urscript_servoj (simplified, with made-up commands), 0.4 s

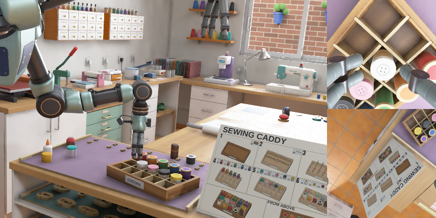R joints 107 -22 9 7 -115 -66, 623 5 1413, 0 0 -100, 0 100 0, 126, tips 0 -75 146, 12 74 147, -12 74 147. L joints 13 17 91 17 -103 -103, 485 344 950, 1 1 -100, 22 98 1, 44, tips 0 31 145, 12 -30 147, -12 -30 147. Torso joints 882. Base. Camera 245 -1092 1436, 22 95 -21, 98 -20 7
right: servoj([1.8616, -0.3877, 0.1625, 0.1187, -2.0014, -1.1481])
right: rq_move(0)
right: set_thumb([0.000, -0.075, 0.146])
right: set_index([0.012, 0.074, 0.147])
right: set_middle([-0.012, 0.074, 0.147])
left: servoj([0.2245, 0.3017, 1.5853, 0.2954, -1.7993, -1.7909])
left: rq_move(166)
left: set_thumb([0.000, 0.031, 0.145])
left: set_index([0.012, -0.030, 0.147])
left: set_middle([-0.012, -0.030, 0.147])
set_torso([0.882])
set_base([0.000, 0.000, 0.0000])

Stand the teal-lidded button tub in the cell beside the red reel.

left: servoj([0.2086, 0.3227, 1.5991, 0.3187, -1.7995, -1.7852])
left: rq_move(167)
left: set_index([0.012, -0.030, 0.146])
set_base([0.000, 0.000, 0.0004])
